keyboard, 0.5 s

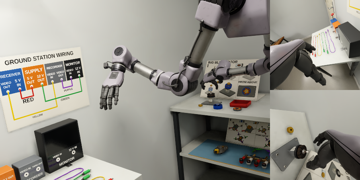R 474 399 1776, 24 78 58, -88 -8 47, 70, tips 15 4 125, 24 90 125, 5 89 125, -11 40 66, -27 38 59. L -141 262 1107, -9 100 4, 39 0 92, 96, tips 15 12 123, 26 -105 124, 5 -106 125, -16 -106 122, -40 -102 103. Base. Camera 516, -2 19 98, 99 12 0

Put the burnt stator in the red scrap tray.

R> w1 x1 thumb 0 -7 0 index 0 7 1 middle 0 -22 -10
